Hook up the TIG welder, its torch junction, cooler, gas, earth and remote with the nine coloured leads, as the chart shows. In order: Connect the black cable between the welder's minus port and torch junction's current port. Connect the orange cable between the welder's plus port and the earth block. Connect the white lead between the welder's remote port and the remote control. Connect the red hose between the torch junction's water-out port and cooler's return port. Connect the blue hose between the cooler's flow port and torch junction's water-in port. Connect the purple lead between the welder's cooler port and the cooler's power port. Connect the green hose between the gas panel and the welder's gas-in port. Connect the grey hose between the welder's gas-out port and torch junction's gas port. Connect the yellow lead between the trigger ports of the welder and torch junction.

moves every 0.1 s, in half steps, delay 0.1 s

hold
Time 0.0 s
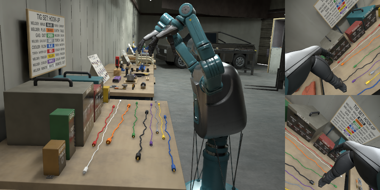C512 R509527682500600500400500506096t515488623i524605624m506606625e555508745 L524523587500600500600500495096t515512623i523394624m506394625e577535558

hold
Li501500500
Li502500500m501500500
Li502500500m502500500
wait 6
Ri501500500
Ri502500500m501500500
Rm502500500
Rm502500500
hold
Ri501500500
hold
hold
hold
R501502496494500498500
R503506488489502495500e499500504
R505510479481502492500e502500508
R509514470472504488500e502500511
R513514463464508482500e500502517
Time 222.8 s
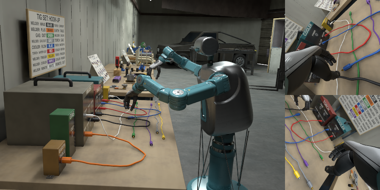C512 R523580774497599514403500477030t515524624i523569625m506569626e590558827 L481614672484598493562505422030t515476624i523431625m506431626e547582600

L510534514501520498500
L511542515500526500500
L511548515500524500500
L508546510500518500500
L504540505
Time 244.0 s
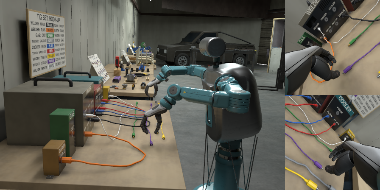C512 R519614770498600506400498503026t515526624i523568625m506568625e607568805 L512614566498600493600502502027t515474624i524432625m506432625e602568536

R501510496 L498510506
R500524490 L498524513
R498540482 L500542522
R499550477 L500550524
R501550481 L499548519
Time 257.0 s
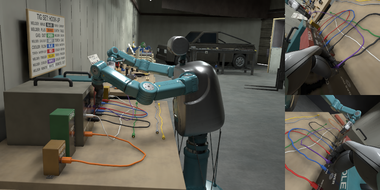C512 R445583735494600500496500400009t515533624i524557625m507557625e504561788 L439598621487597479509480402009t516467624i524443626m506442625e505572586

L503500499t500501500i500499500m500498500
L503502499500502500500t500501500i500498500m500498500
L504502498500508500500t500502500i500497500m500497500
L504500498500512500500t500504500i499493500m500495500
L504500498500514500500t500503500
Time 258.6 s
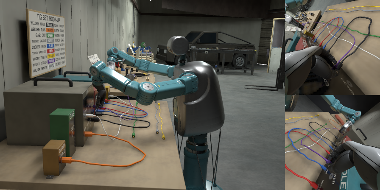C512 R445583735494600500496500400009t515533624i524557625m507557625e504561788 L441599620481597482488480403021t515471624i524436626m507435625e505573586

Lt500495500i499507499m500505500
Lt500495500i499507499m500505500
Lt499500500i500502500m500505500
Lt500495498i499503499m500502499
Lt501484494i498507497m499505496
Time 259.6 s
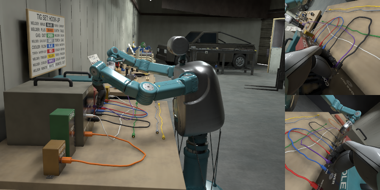C512 R445583735494600500496500400009t515533624i524557625m507557625e504561788 L441599620481597482488480403006t516464624i524444625m506442625e505572586

L487500498t502476490
L483498496
R497502501 L483498496
L483500496
L488500497
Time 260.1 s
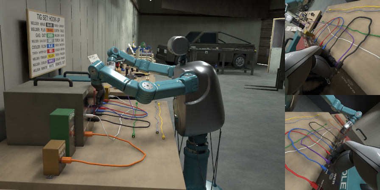C512 R445582735494600500496500400009t515533624i524557625m507557625e504561788 L439598620482597482487480403006t516463623i523442626m506441625e504571588

L488498497
L488500497
L487500498
L488500499
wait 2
L496500499
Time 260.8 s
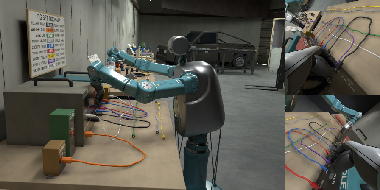C512 R445582735494600500496500400009t515533624i524557625m507557625e504561787 L439598620482597482487480403006t517462623i524442626m506440625e503571589

L503500502
L506500502
L506500502e507496490
L506500502
hold
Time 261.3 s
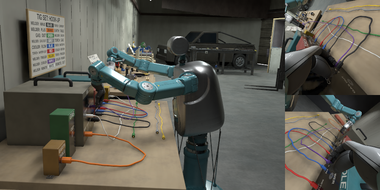C512 R445583735494600500496500400009t515533624i524557625m507557625e504561788 L439598620481597482488480403006t515463624i523443626m506441625e504572587

hold
R497512501e502502501 Lt503482493i499510496m500509496
R491530499e500506500 L506498502t501494498i500503499m500503499
R484548499 L509488504t500501500i500499500m500499500
R481560499 L515474506i499498500
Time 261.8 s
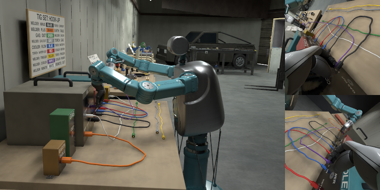C512 R444586735494600500496500400009t515533624i524557625m507557625e504561788 L439598620481597482488480403007t515464624i523443625m506441625e505571587

R478558500 L528454509t501501500i499498500m500498500
R477548499 L541444511t500503500i500495500m500496500
R477530499 L556442510t500508500i501491500m500492500
R481514499 L568442510t500508500m500494500
R484502501 L572452508
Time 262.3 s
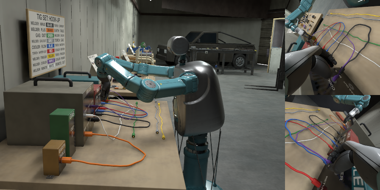C512 R438599735494600500496500400009t515533624i524557625m507557625e502567784 L448587622481596482488479403017t515468624i523437625m506436625e507568583

R487498501 L568466508
R491498499 L550480505
R496500499502502501500 L532488503
R497500501 L514496500
L504500501t500500501
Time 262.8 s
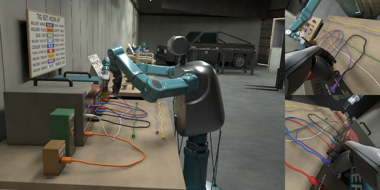C512 R436599735494600500496500400009t516533624i524557625m507557625e501567781 L463578624481596482488479403026t515474624i523432625m506432625e513567577

hold
hold
hold
R492500502
R487500501
R489500502
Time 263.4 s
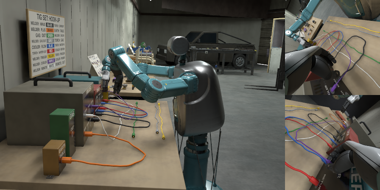C512 R435599735494600501496500400009t516533624i524557625m507557625e501566780 L464578624481597482488480403026t515474625i523432625m506432625e513567577

hold
hold
hold
Rt500509497i499495498m499496498
R497500501t499500500i500499500m500499500
R499500502t500499500i500501500m500501500
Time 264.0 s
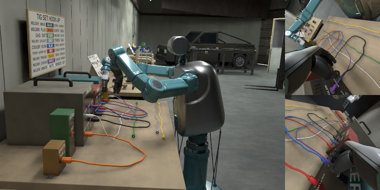C512 R434599735494600501496500400009t517533624i524558626m507557625e500566779 L464578624481597482488480403026t515474625i523432625m506432625e513567577

R502500501t500499500i500502500m500502500
R503502502499494502500t500499500i500502500m500502500
R506502502499490502500t500498500i500503500m500502500
R509504501501486503500t500496500i500503500m500503500
R509504501501484503500t499498500i500505500m500505500
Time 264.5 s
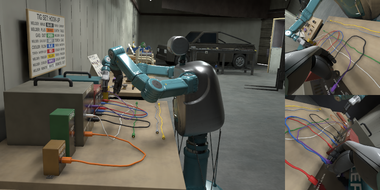C512 R435599735493600500500500400015t517530624i524561626m507560625e500566780 L464578624481597482488480403026t515474625i523432625m506432625e513567577

R506504502499486502500t499500500i500503500
R504502501499490502500m499502500
R503500499501494503500
R502500501t499500500
R500500500500500500500
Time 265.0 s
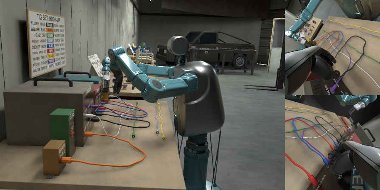C512 R436600735490600499510500401020t516529624i524564626m506564625e500567780 L464578624481597482488480403026t515474625i523432625m506432625e513567577

hold
R500500500
Rt500504500i500493499m500495500
hold
Rt500504500i500494500m500495500
Rt500504500i500496500m500495500
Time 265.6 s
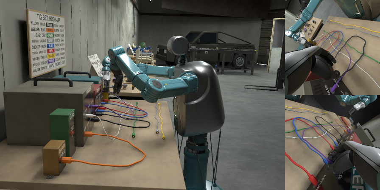C512 R436600735490600499510500400012t515532624i524559625m506560625e500567780 L464578624481597482488480403026t515474625i523432625m506432625e513567577

Rt500501500i499495500m500495500
Rt500503499i499498499m500498499
Rt501514495i498494497m499495496
Rt502523491i498491496m499491495
Rt503525490i498488495m499489494
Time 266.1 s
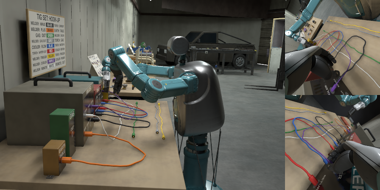C512 R436600735490600499510500400008t515534624i524556625m506558625e500567780 L464578624481597482488480403026t515474625i523432625m506432625e513567577

R497496501
R494496501t502523491
R492498502m500488494
R488500504t502524490
R485500504
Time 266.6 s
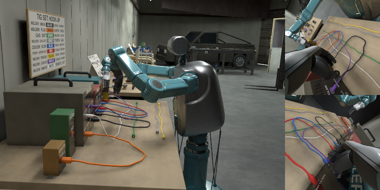C512 R436600736491600499510500401006t517535624i525556625m507558625e500567779 L464578624481597482488480403026t515474625i523432625m506432625e513567577

R485500504
R485500504
R484500506
hold
R491500503
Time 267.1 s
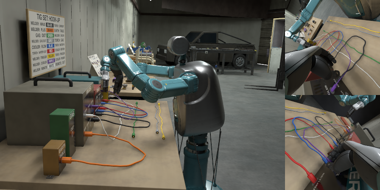C512 R434599736491600499511500401006t517537623i526557625m508559625e499566776 L464578624481597482488480403026t515474625i523432625m506432625e513567577

R489500502
R490500500
Rt500522491i495486495m497486494
hold
hold
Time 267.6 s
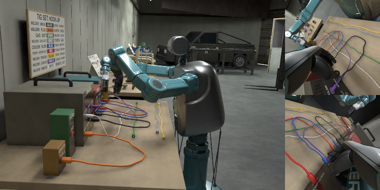C512 R434599736491600499511500401006t518537623i525558626m507559625e499566775 L464578624481597482488480403026t515474625i523432625m506432625e513567577

hold
R494500501
R501500498
R504500498
R506500499
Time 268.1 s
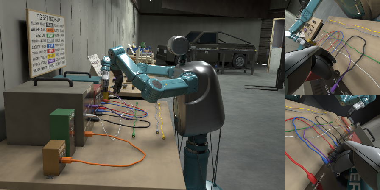C512 R435599736491600499510500401006t516536624i523557626m505558625e499566777 L464578624481597482488480403026t515474625i523432625m506432625e513567577

hold
Rt503524490i498488495m500488494
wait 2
Rt502512496i499494498m500494497 L501500506500494500500t500501500i500499500m500499500
R506498499t499500500i499500500m499500500 L502502511502488501500
R510486500t500499500i500501500m500501500 L504504519503480502500m500499500
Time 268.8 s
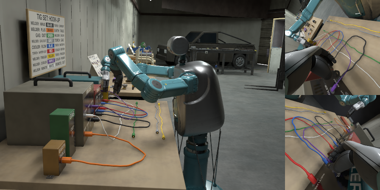C512 R435599736490600499510500400007t515535624i523557625m506558626e500567778 L464578625482597482489480403027t515474625i524432625m506432625e513567577

R518470498t500499500i500502500m500502500 L506506526505472503500
R533448498t501499500i500502500m500502500e513478531 L507506529505466503500e512498489
R549438500t500495500i500507500m500506500e521478544 L506506531505464503500
R570436500t500491500i500510500m500509500e529482556 L506506533505464503500
R584442504t500493500m501507500e536488564 L506508533507464505500
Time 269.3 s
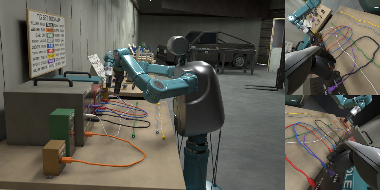C512 R442590735490599499510500400014t515532624i523560626m505562626e503563785 L465580631484597481515483403028t514475625i524432625m506431625e515567575

R584456526500510500500 L506508533507464505500
R574472551500522500500 L506506533506464502500
R551488574498532499500i501501500 L506506533506464502500
R529502588498536499500 L505506532505462503500
R518508595500538500500 L505508532507462505500
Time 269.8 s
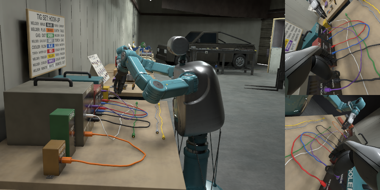C512 R461580745489599501496500400028t515525624i523569626m506569626e516562804 L467582640488597481547489413028t514475625i524432625m506431625e514568575

R515508595499538502500e574502555 L506506533507464505500
R516506593499538502500 L507506532505464503500
R516506593502538501500 L506508533505462503500
R514508592502538501500 L505510532505462503500
R514508592501538503500 L505508532505464503500
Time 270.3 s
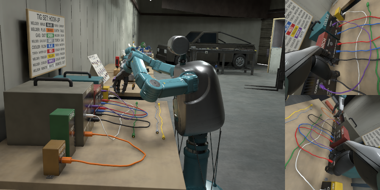C512 R466582770488599505461500408029t515525624i524569626m506569626e535564818 L469583649491598482575495434028t514475625i524432625m506431625e511567579

R516506593501538503500 L506504533505464503500
R516506593502536501500 L506506533505464503500
R514508592502538501500 L505508532505464503500
R514508592501538503500 L506508531505462503500e473482535
R516506593501538503500 L507506532507462505500e478466536
